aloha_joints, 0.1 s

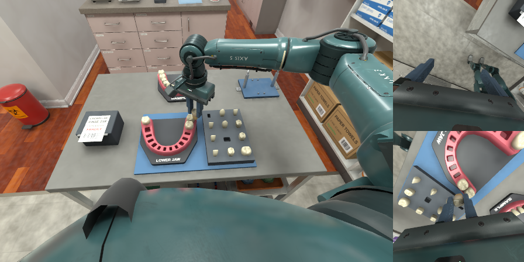R joints 81 36 -91 90 -97 84 -72, 497 -162 981, 0 0 -100, 80 60 0, 23. L joints -3 109 7 107 110 -88 19, 366 443 1153, 0 0 -100, 0 -100 0, 110. Torso joints 487. Base. Head -20 52. Camera 100 -25 1408, 58 -21 -79, -34 -94 0
[-0.049, 1.911, 0.117, 1.873, 1.913, -1.529, 0.325, 1.00, 1.422, 0.627, -1.591, 1.577, -1.690, 1.464, -1.261, 0.21, 0.487, 0.000, 0.000, 0.000, -0.344, 0.903]

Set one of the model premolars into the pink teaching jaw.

[-0.048, 1.911, 0.117, 1.872, 1.915, -1.531, 0.324, 1.00, 1.442, 0.601, -1.627, 1.612, -1.681, 1.446, -1.363, 0.00, 0.486, 0.000, 0.000, 0.000, -0.343, 0.903]
